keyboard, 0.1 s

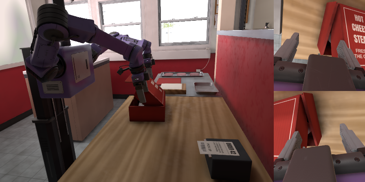R 18 279 864, 18 97 18, -17 21 -96, 91. L 74 279 1230, 12 97 -22, -12 -20 -97, 92. Base. Camera 1264, -2 29 96, 100 6 0

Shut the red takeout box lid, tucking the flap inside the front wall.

R> a6 f11 w1 l1 z3 L> a6 f10 w1 l1 z2
